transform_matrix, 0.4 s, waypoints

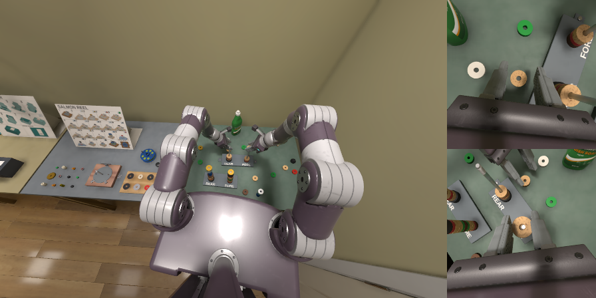R 486 -50 182, 18 50 -85, 94 -34 0, 32. L 551 72 64, 21 -54 -82, -94 -35 -1, 44. Base. Camera 11 13 915, 51 10 -86, 18 -98 0
right matrix: 0.284 0.941 0.182 0.486 0.797 -0.338 0.500 -0.050 0.532 0.003 -0.847 0.182; gripper: 0.032
left matrix: 0.280 -0.938 0.205 0.551 -0.768 -0.347 -0.538 0.072 0.576 -0.007 -0.817 0.064; gripper: 0.044
base: 0.000 0.000 0.000

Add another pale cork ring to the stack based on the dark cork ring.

right matrix: 0.276 0.942 0.193 0.486 0.781 -0.337 0.526 -0.051 0.560 0.006 -0.828 0.117; gripper: 0.028
left matrix: 0.280 -0.938 0.205 0.551 -0.768 -0.347 -0.538 0.072 0.576 -0.007 -0.817 0.063
